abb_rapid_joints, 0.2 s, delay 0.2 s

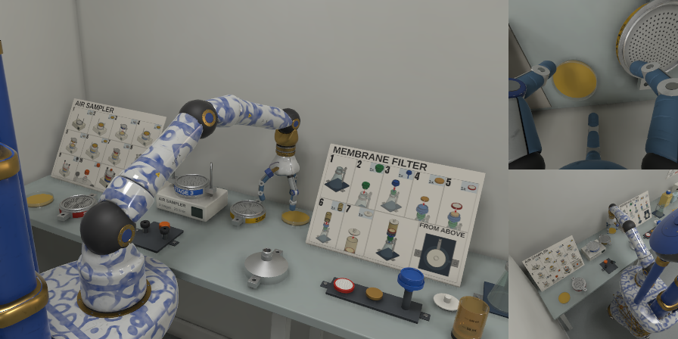R joints -9 54 -23 56 19 73 -76, 667 -16 74, 0 0 -100, 41 91 0, 107, tips 0 -62 147, 53 31 147, -53 31 147. Torso joints 436. Base. Camera -411 -763 724, 72 58 -39, 64 -77 4
MoveAbsJ [-8.9,54.2,-22.8,55.8,19.0,73.4,-76.3], vmax, fine, tool0;
g_MoveTo 106.8;
Set_thumb [0.0,-61.7,146.7];
Set_index [52.9,30.6,146.9];
Set_middle [-53.1,30.9,146.9];
Set_torso [436.5];
Set_base [0.0,0.0,0.0];

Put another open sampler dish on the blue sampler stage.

MoveAbsJ [-4.0,63.3,-23.8,43.9,21.5,75.6,-66.1], vmax, fine, tool0;
g_MoveTo 107.0;
Set_thumb [0.0,-61.1,146.1];
Set_index [53.2,30.5,146.9];
Set_middle [-53.4,31.2,146.9];
Set_base [0.0,0.1,0.0];
